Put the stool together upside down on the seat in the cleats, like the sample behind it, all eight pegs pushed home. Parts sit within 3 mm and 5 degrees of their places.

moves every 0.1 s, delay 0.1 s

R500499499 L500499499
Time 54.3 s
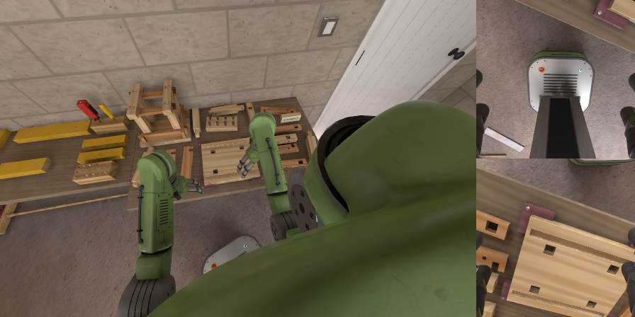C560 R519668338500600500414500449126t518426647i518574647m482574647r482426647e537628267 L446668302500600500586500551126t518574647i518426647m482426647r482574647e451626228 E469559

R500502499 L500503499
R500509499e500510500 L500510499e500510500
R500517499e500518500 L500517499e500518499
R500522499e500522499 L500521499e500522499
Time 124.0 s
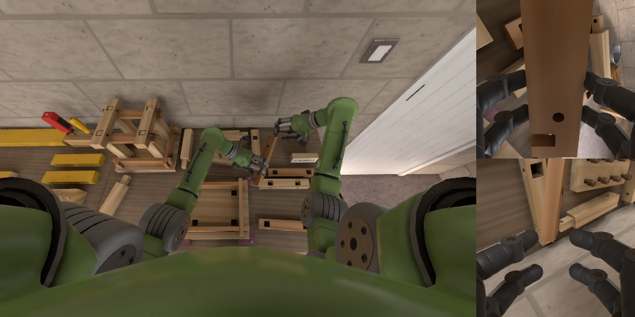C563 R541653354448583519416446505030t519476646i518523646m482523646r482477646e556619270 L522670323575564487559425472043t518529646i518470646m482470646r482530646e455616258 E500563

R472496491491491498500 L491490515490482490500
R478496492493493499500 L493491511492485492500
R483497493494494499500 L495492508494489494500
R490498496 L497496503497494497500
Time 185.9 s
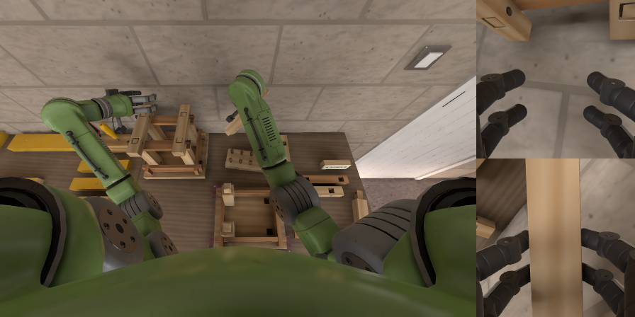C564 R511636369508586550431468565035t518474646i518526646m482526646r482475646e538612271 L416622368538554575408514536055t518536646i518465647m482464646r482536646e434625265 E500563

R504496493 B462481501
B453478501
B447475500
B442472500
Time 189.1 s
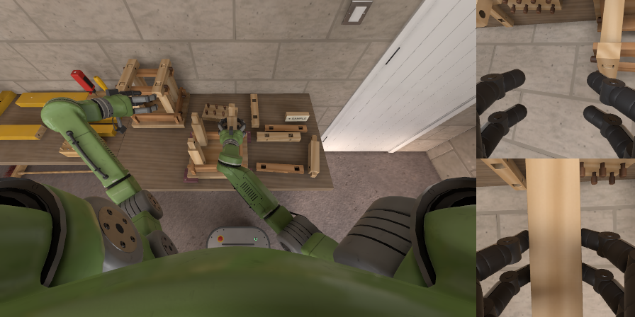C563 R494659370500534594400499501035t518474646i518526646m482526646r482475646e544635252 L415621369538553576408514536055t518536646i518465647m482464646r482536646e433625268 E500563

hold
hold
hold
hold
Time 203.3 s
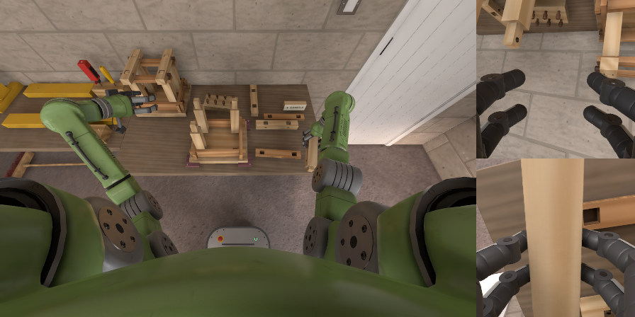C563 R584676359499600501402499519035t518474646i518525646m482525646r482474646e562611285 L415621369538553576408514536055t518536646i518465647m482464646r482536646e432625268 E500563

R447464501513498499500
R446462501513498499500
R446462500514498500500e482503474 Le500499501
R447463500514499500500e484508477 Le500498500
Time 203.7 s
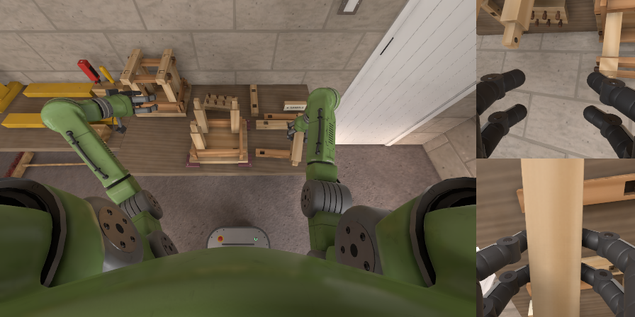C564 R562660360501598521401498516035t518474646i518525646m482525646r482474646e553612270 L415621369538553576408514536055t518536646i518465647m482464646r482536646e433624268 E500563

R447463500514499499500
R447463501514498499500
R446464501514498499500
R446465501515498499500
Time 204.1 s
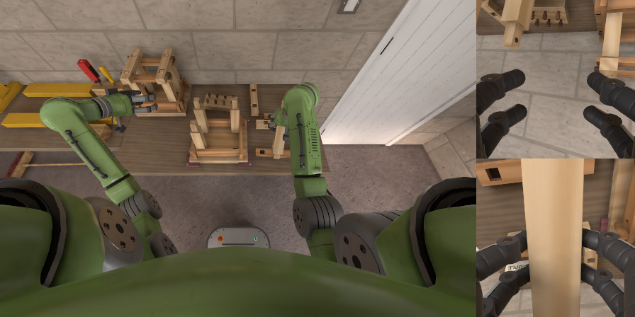C563 R540645361503591541401497513035t518474646i518525646m482525646r482474646e548612263 L415620369538553576408514536055t518536646i518465647m482464646r482536646e433624268 E500563

R444469500518498499500
R443477500522497499500
R446491499526497498500
R452503499529497498500
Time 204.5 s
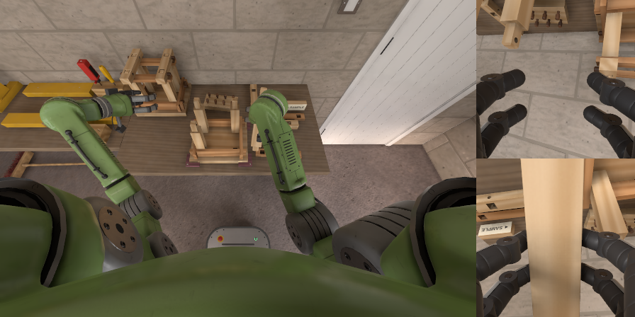C563 R516635362504574567400497509035t518474646i518525646m482525646r482474646e545617256 L415620369538553576408514536055t518536646i518465647m482464646r482536646e433624268 E500563

R460516499531497498500
R468526499531497497500
R473536499530496497500
R475540499528496497500
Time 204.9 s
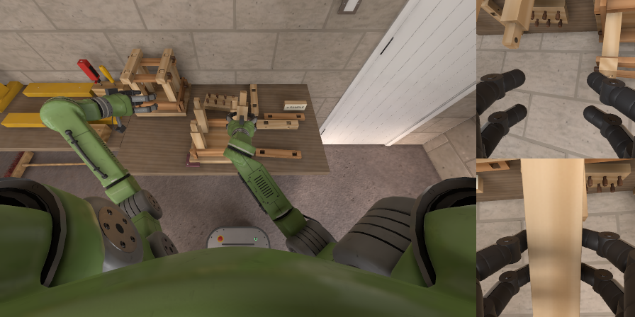C563 R501643363503539592400498504035t518474646i518525646m482525646r482474646e548629247 L415620369538553576408514536055t518536646i518465647m482464646r482536646e433624268 E500563

R481538498521497498500
R487532498514497499500
R494529499508498499500
R497527499505499499500
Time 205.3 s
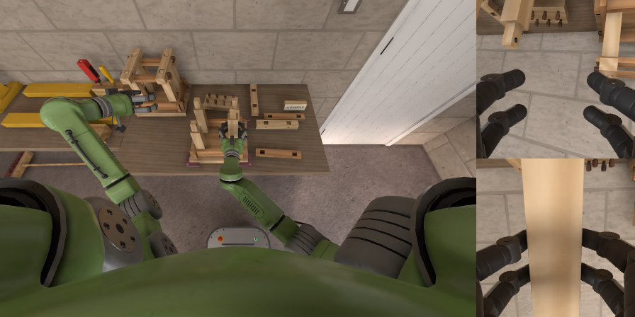C564 R494657363500517599400500500035t518474646i518525646m482525646r482474646e548637246 L416620369538553576408514536055t518536646i518465647m482464646r482536646e433624268 E500563

R500516499
R501506499
hold
hold
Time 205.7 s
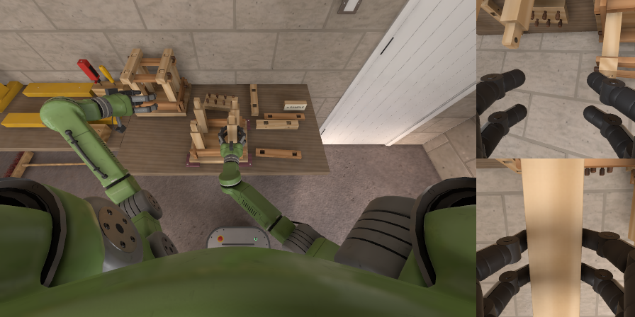C563 R494661363500515599400500500035t518474646i518525646m482525646r482474646e547638247 L415620369538553576408514536055t518536646i518465647m482464646r482536646e433624268 E500563

hold
hold
R502499499
R503499499
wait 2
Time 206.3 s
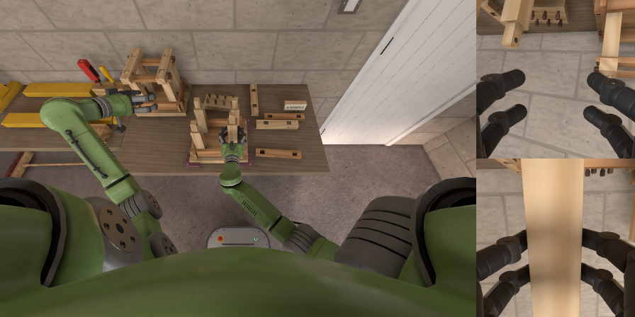C563 R495661363500515599400500500035t518474646i518525646m482525646r482474646e548638247 L415620369538553576408514536055t518536646i518465647m482464646r482536646e433624268 E500563

hold
R501500498
R502501497
R503502496501500500500
R504503495
R504503495
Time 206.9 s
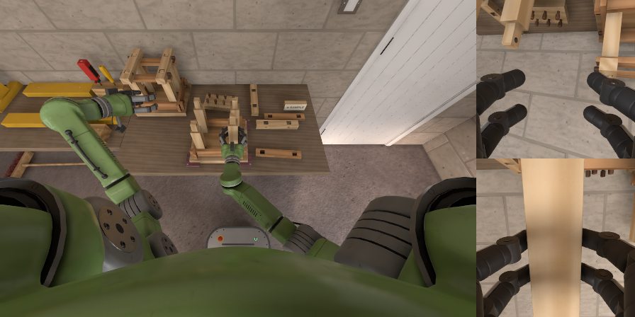C563 R495662362500514599400501500035t518474646i518525646m482525646r482474646e549638246 L415620369538553576408514536055t518536646i518465647m482464646r482536646e433624268 E500563

R503503495
R503503495
R503503495
R503503497
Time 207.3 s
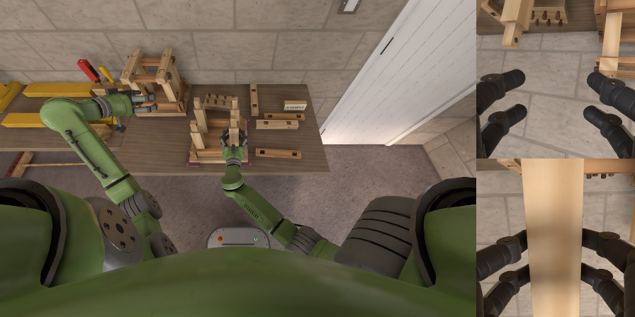C563 R496664361500514599400501500035t518474646i518525646m482525646r482474646e550639245 L415620369538553576408514536055t518536646i518465647m482464646r482536646e433624268 E500563

R502504498
R501504499
R501504498
R501505499
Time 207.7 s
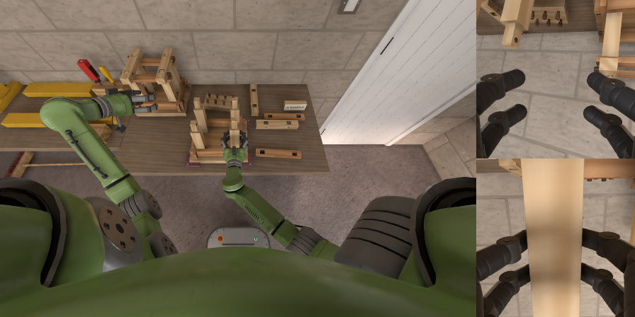C563 R497666360500514599400501500035t518474646i518525646m482525646r482474646e550639245 L415620369538553576408514536055t518536646i518465647m482464646r482536646e433624268 E500563

R501505499
R501505499
R501505499
R501505499
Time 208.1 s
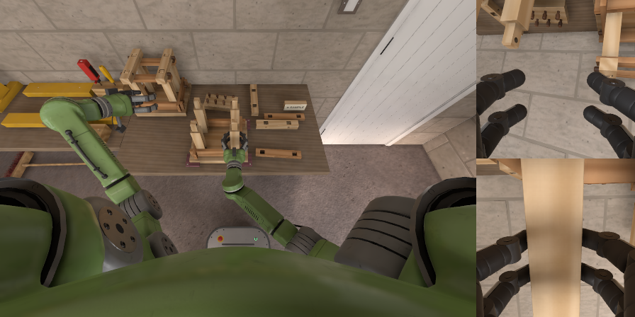C563 R497669360500514599400501500035t518474646i518525646m482525646r482474646e549640245 L415620369538553576408514536055t518536646i518465647m482464646r482536646e433624268 E500563

R501504499t500526489r500540480
R501504498
hold
R501500499
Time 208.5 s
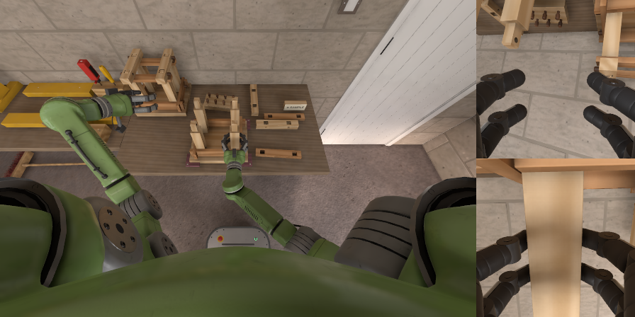C563 R497671360500514599400501500035t518474646i518525646m482525646r482474646e549640246 L415620369538553576408514536055t518536646i518465647m482464646r482536646e433624268 E500563

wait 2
Rt500524491i500464484m500465484r500536483
Rt500511497i500483495m500483495r500518495
Rt500499500i500500501m500500501r500500501
Rt500499500i500501500m500501500r500499500
Rt500499500i500501500m500501500r500499500
Rt500499499i500501499m500501499r500499499
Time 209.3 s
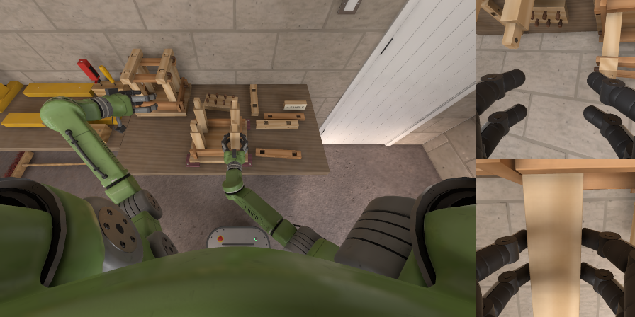C563 R497671360500514599400500500040t518472646i518528646m482527646r482472647e549640246 L415620370538553576408514536055t518536646i518465647m482464646r482536646e433624269 E500563

Rt500497500i500502500m500503500r500498500
Ri500503500
Rt500499500i500501500m500501500r500499500
R501496489t500496500i500506500m500505500r500495500
R501492476t500499500i500502500m500502500r500498500
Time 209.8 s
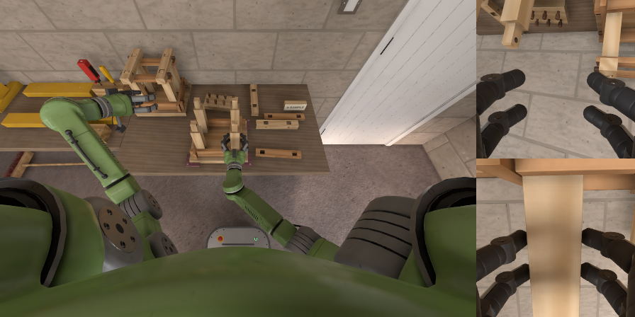C563 R497670359500514599400501500046t518469646i518531646m482531646r482469646e550640245 L415620369538553576408514536055t518536646i518465647m482464646r482536646e433624268 E500563

R503491469498499497500t500495501i500506500m500506500r500494500
R505491470493498493500
R508494481488496487500
R510498494483494483500
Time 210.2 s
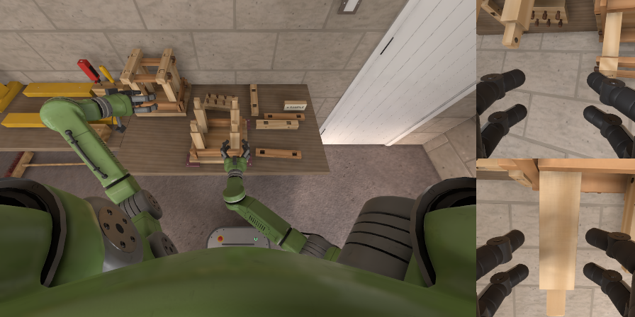C563 R498668348499524597401511496056t518464647i518536646m482536646r482464646e557637239 L415620370538553576408514536055t518536646i518465647m482464646r482536646e433624269 E500563

R512500501481493481500t500499500e501488495
R512500503480492481500e497491499
R511500503480490481500e494490502 Le499503501
R511501502480488481500
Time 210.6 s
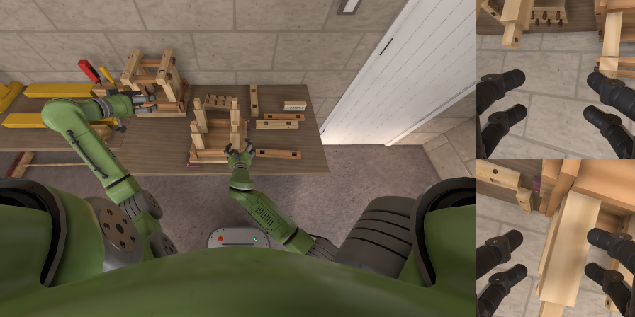C563 R503670349498550586408533479057t518463647i518536646m482536646r482463646e556633238 L415622370538553576408514536055t518536646i518465647m482464646r482536646e433625268 E500563

R514502502479487482500
R516503503479486483500
R522505505480485485500
R528506506480484486500
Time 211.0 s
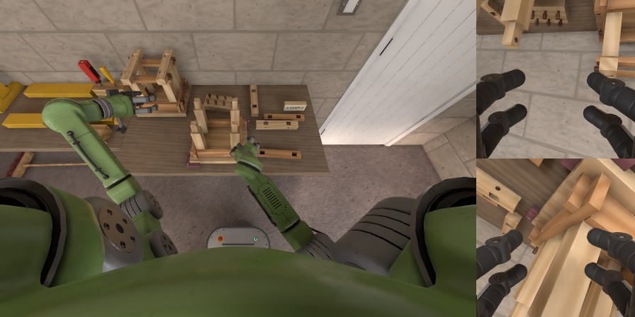C563 R510672350498573568425544450057t518463647i518536646m482536646r482463646e552629242 L415621370538553576408514536055t518536646i518465647m482464646r482536646e433625269 E500563

R535509508480483487500
R540510509479481488500
R544512509479481489500
R546512510480480491500
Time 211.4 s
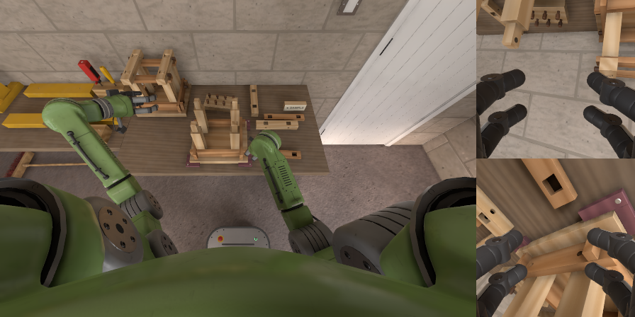C563 R526677353498590543450536421057t518463647i518536646m482536646r482463646e548626252 L415621369538553576408514536055t518536646i518465647m482464646r482536646e433625269 E500563

R546513510480480493500
R545513510480480494500
R543514510481480494500
R540516509483482495500
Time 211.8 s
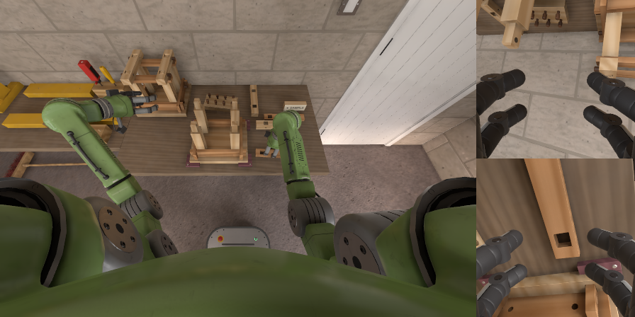C563 R545683357497599514479513403057t518463647i518536646m482536646r482463646e549622271 L415621369538553576408514536055t518536646i518465647m482464646r482536646e433625268 E500563

R530519506487486497500
R520521503492491498500
R510516500496496499500
R503507499
